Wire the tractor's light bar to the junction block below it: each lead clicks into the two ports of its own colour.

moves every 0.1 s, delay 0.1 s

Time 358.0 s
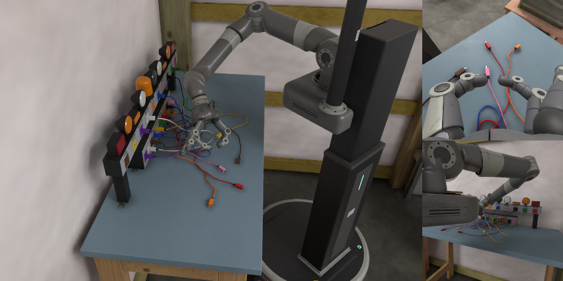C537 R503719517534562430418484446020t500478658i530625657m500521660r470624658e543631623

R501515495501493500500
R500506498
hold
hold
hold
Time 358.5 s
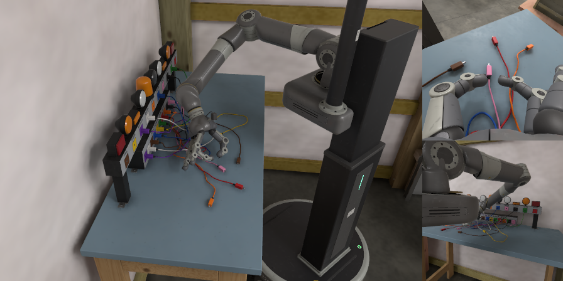C537 R503725515541563434423485438020t500478658i530625657m500521660r470624658e539633619

R500500500
R501503499
R503507497
R504511495e499510501
R505516494500501501500
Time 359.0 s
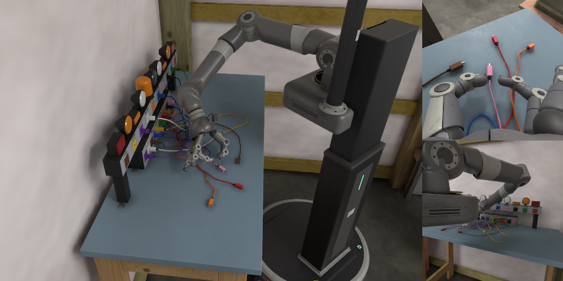C537 R504728514540563434423485438020t500478658i530625657m500521660r470624658e539636619

R504516495
R503511497
R500505499
hold
R500501500
hold
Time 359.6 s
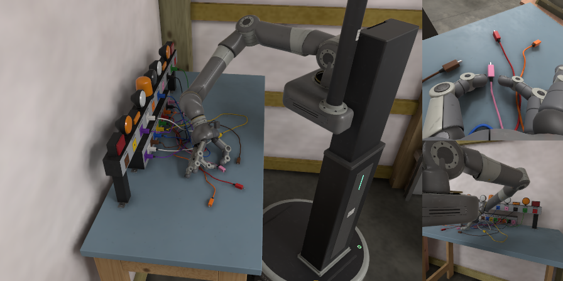C537 R505732513539564434422485439020t500478658i530625657m500521660r470624658e539639618

hold
Rt500499500
R500500500
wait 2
Rt500505500m500495500
hold
Rm500495500
Rt500504500m500495500
Rt500503500m500495500
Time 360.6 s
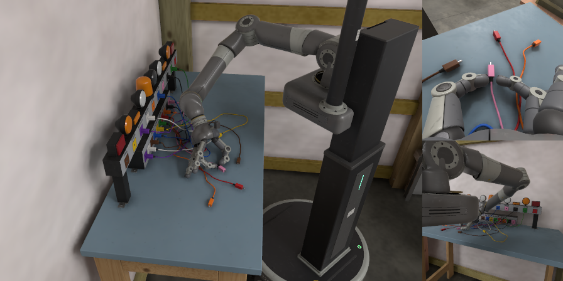C537 R505733513539564434422484439011t500481658i530625657m500516660r470624658e539639619

Rt500503500m500495500
Rt500504500m500495500
Rt500500499m500498499
Rt500504497i500495504m500492495r500498502
Rt500507495i500493506m500487491r500494505
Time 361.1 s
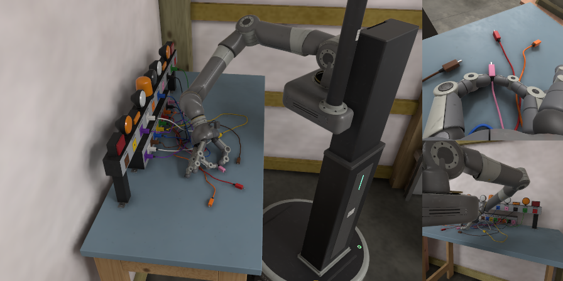C537 R505733513539564434422484439006t500483658i530625657m500512661r470624658e539639619

R500498500t500509495i500493506m500485491r500490508
R500494500500501500500t500510494i500492506m500484491r500491507
R500488500500503500500i500492506r500492506
R500482501500506500500t500511494i500492506r500492505
R501481501500507500500i500492505m500485491r500492505
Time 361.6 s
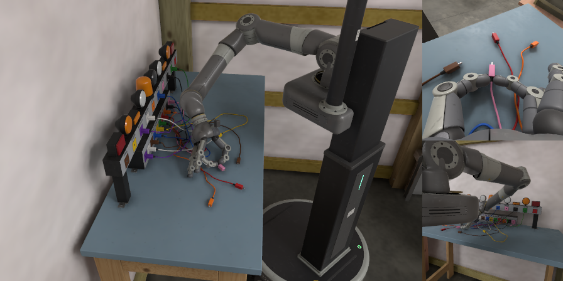C537 R505729513537564432420484442005t500483659i530613666m500512660r470613666e541635621

R501484500500506500500i500492505r500492505
R500490500500505500500i500492505r500492505
Ri500492505r500492505
Ri500492504r500494503
hold
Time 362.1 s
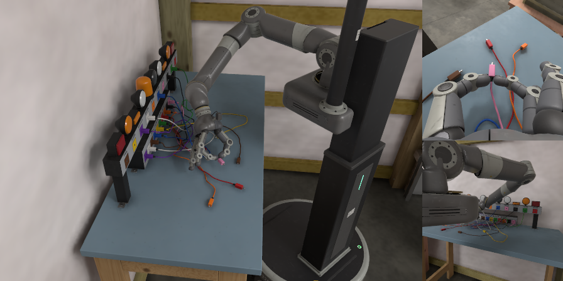C537 R505723513531564430416484449005t500483659i530602673m500512660r470601674e544631624

Ri500496502
R503497502i500496502r500498501
R506493507r500497501
R512489517500501500500
R520486528500502499500e529488523
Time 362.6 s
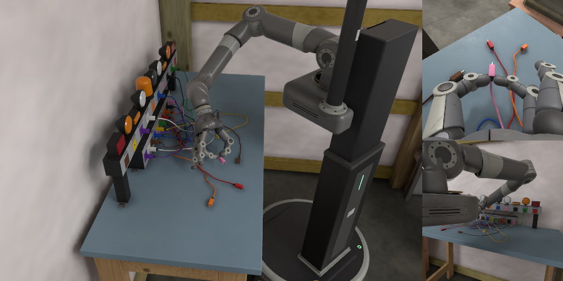C537 R507721515531564429416484449005t500483659i530595676m500512660r470596676e548629627

R526486537500503499500
R527490542500503499500
R524493545501505499500
R519493547501509499500
R511491549500515499500
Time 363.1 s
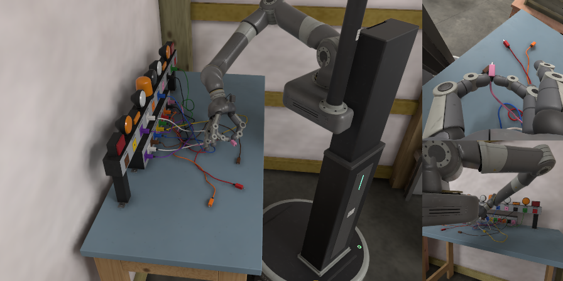C537 R520715537525564428411485457005t500483659i530595677m500512660r470595676e573619642

R503489550500522499500e564489519
R497488551500526499500
R494488552500528499500
R492487548500528499500
R489486542500529499500
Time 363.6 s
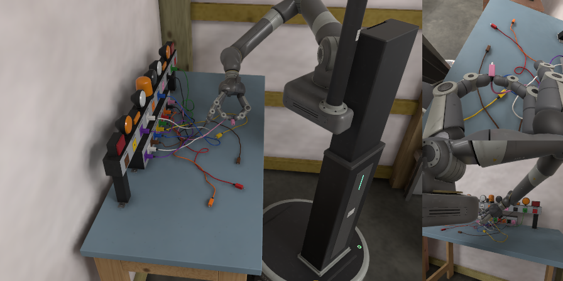C537 R519709566490564424401487502005t500483659i530595677m500512660r470595676e607612648

R483484533500529499500
R476482524500529499500
R471481517500529500500
R469481514500530500500
R470480512500530500500
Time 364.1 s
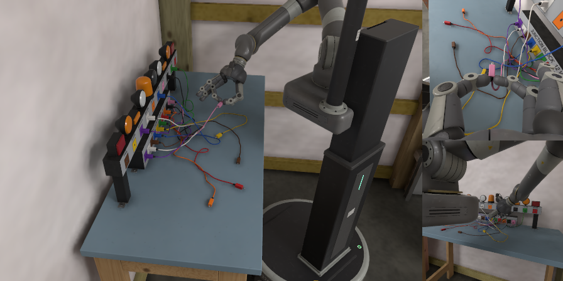C537 R506699581452565441417488554005t500483659i530595677m500512660r470595676e619599643

R469480512500529501500
R468481512500530501500
R468483512500530500500
R467487511500529500500
R465492511500528500500
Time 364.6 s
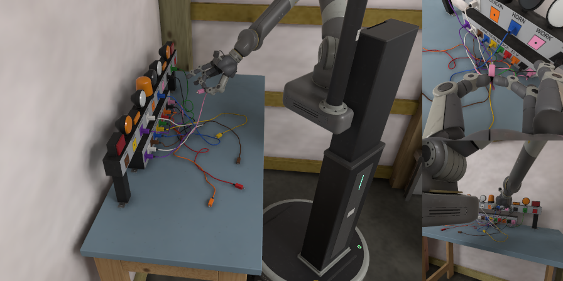C537 R488689590428565476460490591005t500483659i530594677m500512660r470595676e604576630

R465496512500526501500
R465500511501524501500
R466503510501522500500
R466507508501518500500t500511492m500485492r500499500
R467510506501514500500
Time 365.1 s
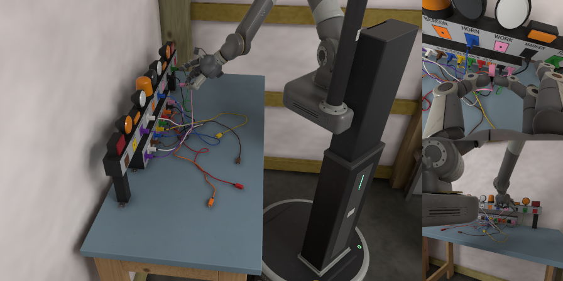C537 R469689597424565510505490599005t500483659i530594677m500512660r470595676e578569615

R475509503501508499500
R484506500
R492503499
hold
hold
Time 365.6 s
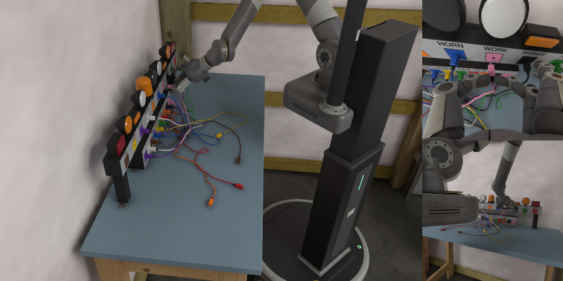C537 R459692599426565518514489598005t500484658i530594677m500513662r470594676e568572612

hold
Rt500509495m500483489
R500500500500501501500
R499500500501504500500
R498500500502507500500
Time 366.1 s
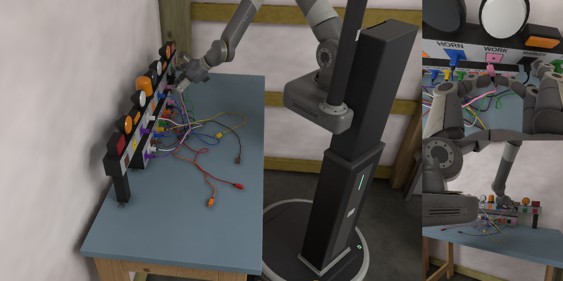C537 R459692599426565519516489598005t500485657i530594677m500513662r470594676e567572611

R495499499503510500500
R493500501503512500500
R493500501503508502500
R495501500503502504500t500508496m500482487
R497501501503498506500
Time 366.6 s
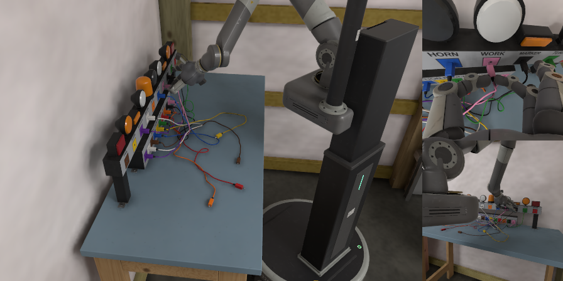C537 R456692599429562533531485594005t500485657i530594677m500513662r470594676e560573606

R496500501503497506500
R496500500502498504500
hold
R496499500500499501500
hold
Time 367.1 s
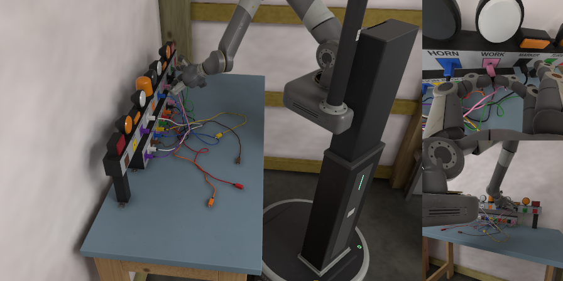C537 R456692599424556533530484594005t500485656i530594677m500514662r470594676e559576609

Rt500509497m500482489
Rt500510496m500480488
R495500500t500512494m500476484
R493500500t500512494
R489500500500498500500
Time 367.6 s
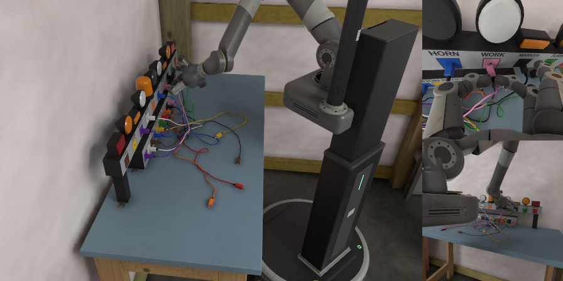C537 R456692600424556533529485594005t500486656i530594677m500514662r470594676e559576610

R486501500
R486502501500498500500
R492502500m500474481
R497499500t500504502m500477482
Rm500477483
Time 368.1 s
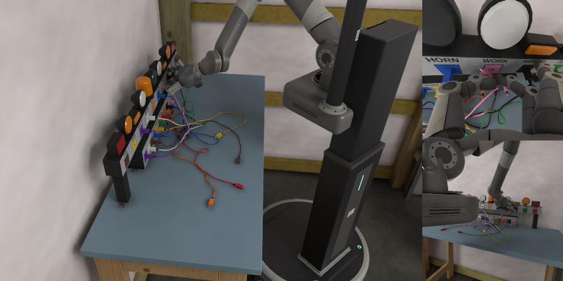C537 R451693600423556531527485595000t500494649i530594677m500511662r470595676e558578610

Rt500505502
Rt500506499m500476483r500499501
Rt500507498
Rt500508497
Rm500476482
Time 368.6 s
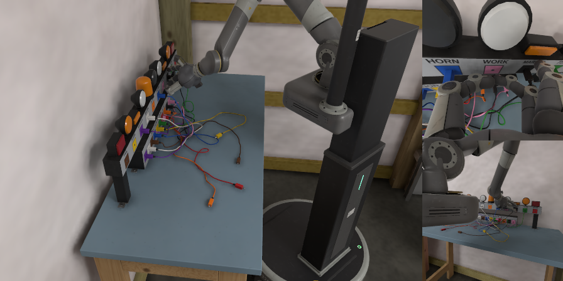C537 R451693600423556531528485595000t500492653i530595676m500510663r470596676e558578610

R502499500500500500500t500505498i500503499m500480485r500502499 B500500500
R505498499t500494503i500506497m500495492r500513493
R510496498t500483505i500523486m500512497r500521488
R517494498t500481505m500518497r500519489
R524495497500498499500t500483504m500519501r500516489
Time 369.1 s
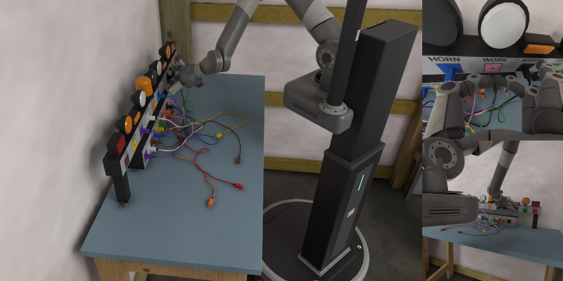C537 R454692599423556531528485595005t500485656i530607670m500512659r470610668e561575609

R531498495500495498500t500487503i500513490r500511491
R536504493499492497500
R539511493499489497500t500496501
R537514493499487496500t500498499r500504497
R533514494499488496500t500500499
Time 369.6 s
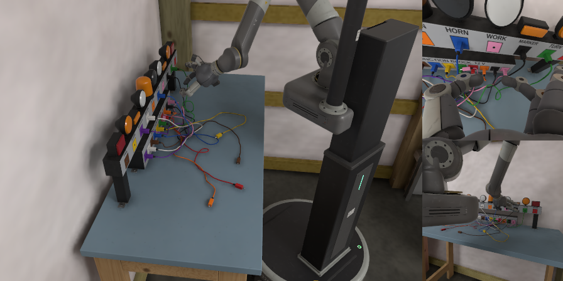C537 R473694596422560520513484598036t500469659i530625657m500528660r470622660e573571614

R526512494500490497500t500500499r500502498
R517509496500493498500
R509505498499496498500
hold
hold
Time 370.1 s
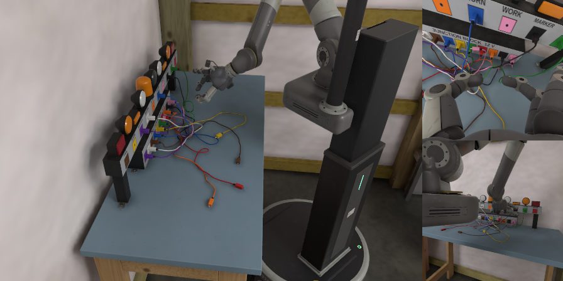C537 R484699593423563509499484599036t500469658i530625657m500528660r470625657e579571619

hold
R498505498500501500500t500504500m500496500
R497510494500502500500t500505500m500495500
R494518488501504500500t500505500
R492525484501505500500t500501500m500499500
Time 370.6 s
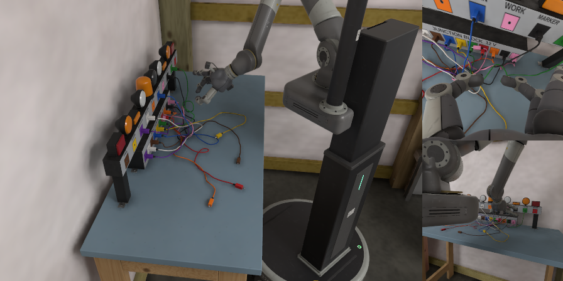C537 R483702592423563511501485599029t500472658i530625657m500525660r470625657e573576620

R489528484500505500500t500501499i500499501m500496498r500498502
R488527487500506500500t500501500i500499500m500499500r500500499
R488524489500505500500t500501499m500496499r500499501
R488519492500504500500t500504498i500496503m500492497r500495504
R491513496500503500500t500501500i500503497m500499500r500501500
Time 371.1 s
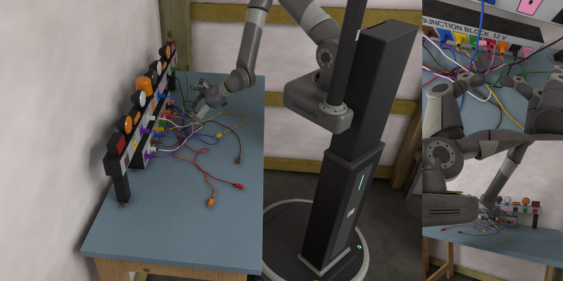C537 R476716584425563518510484598024t500474657i530620661m500521659r470624657e555592620

R495508498i500503497m500502502r500501499
R497503499i500508493r500503497
hold
R501500500
R501500500m500501500
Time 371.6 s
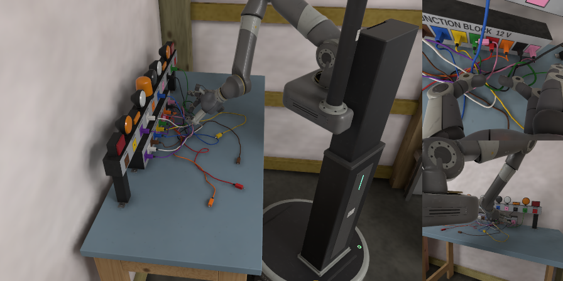C537 R474719583425563520512484598023t500475658i530621660m500522660r470624657e553595620

R500500500500501500500
R498502500500503500500e497505501
R496504500500505500500i500503497
R494508501500508500500
R493511501500509500500
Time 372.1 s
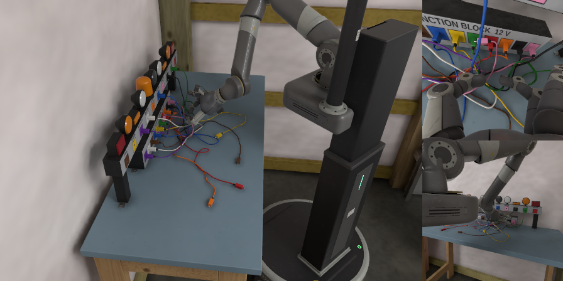C537 R473721584427563524518484597024t500475658i530623659m500522660r470624657e550598619

R493513501500508500500
R494511501500507500500
R497508500
R498505500501501500500
hold
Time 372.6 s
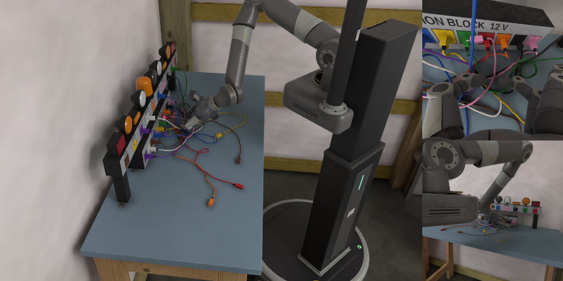C537 R470726584430563532529484594024t500475658i530622659m500522660r470624657e544604616

hold
Rt500501501
R500501500
Rt500504501i500503498m500495500
R500501500500500500500t500505500
Rm500495500
Rt500504500m500494500
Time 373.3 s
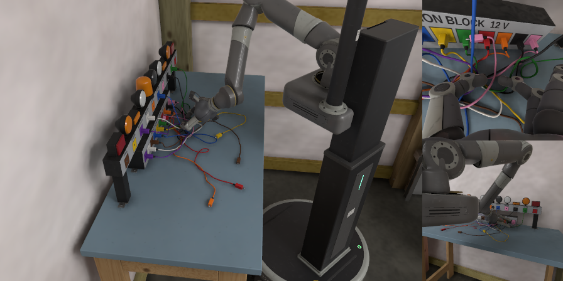C537 R470727584430563532529484594017t500479658i530624658m500519661r470624657e544605616

Rt500503500m500494500
Rt500503500m500494500
Rt500504500m500494500
Rt500504500m500494500
Rt500504499m500494499
